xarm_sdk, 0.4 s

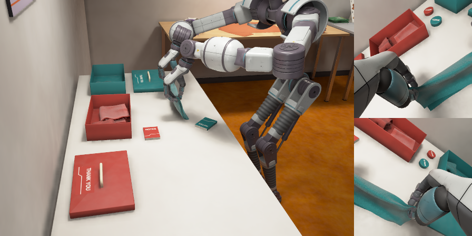R 656 -79 124, -25 4 -97, 95 -19 -25, 3, tips 23 49 152, 30 73 154, 6 72 153. L 698 149 124, -25 5 -97, -95 19 26, 1, tips 22 -51 151, 29 -72 153, 6 -72 152. Base. Camera 1205 1530 789, -30 -83 -47, -94 33 2
right.set_servo_cartesian([656.2, -78.9, 123.6, -165.4, 0.5, 78.8])
right.set_gripper_position(19)
right.move_thumb(22.7, 49.3, 151.7)
right.move_index(30.2, 72.6, 153.6)
right.move_middle(6.1, 72.2, 153.1)
left.set_servo_cartesian([698.5, 149.4, 123.9, 165.2, 0.0, -101.3])
left.set_gripper_position(5)
left.move_thumb(21.9, -50.6, 150.9)
left.move_index(29.4, -71.7, 153.2)
left.move_middle(5.7, -71.6, 152.4)
base.move(0.0, 0.0, 0.0)

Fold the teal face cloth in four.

right.set_servo_cartesian([702.0, -88.6, 81.9, -159.4, 0.4, 78.9])
right.set_gripper_position(0)
right.move_thumb(23.4, 60.9, 147.1)
right.move_index(29.5, 64.4, 150.8)
right.move_middle(6.5, 70.0, 152.3)
left.set_servo_cartesian([744.7, 139.8, 82.1, 159.2, -0.1, -101.2])
left.set_gripper_position(0)
left.move_thumb(23.1, -61.3, 146.9)
left.move_index(29.9, -65.0, 151.4)
left.move_middle(5.7, -70.2, 151.9)
base.move(-0.1, 0.2, 0.0)
